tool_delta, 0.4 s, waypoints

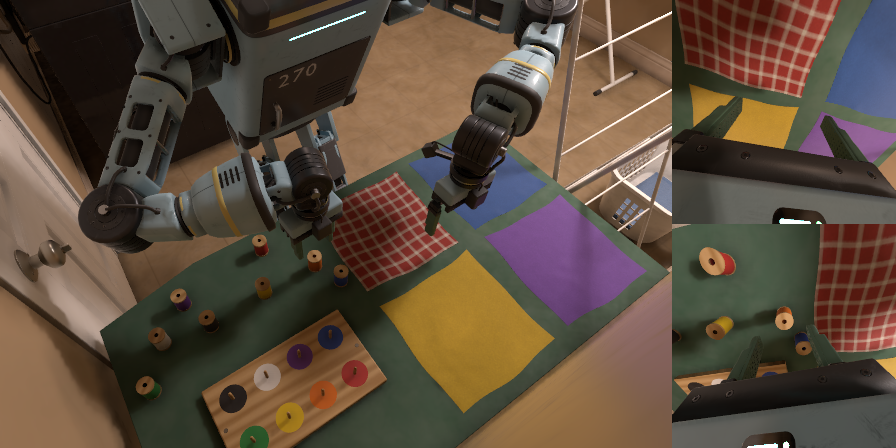R -44 745 483, 0 100 1, 81 -1 59, 62. L 240 722 537, 0 100 0, 82 0 57, 110. Base. Camera 1645, 0 81 58, 100 0 0

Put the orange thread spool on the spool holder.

R498500527500499500498 L500500500 B500500500
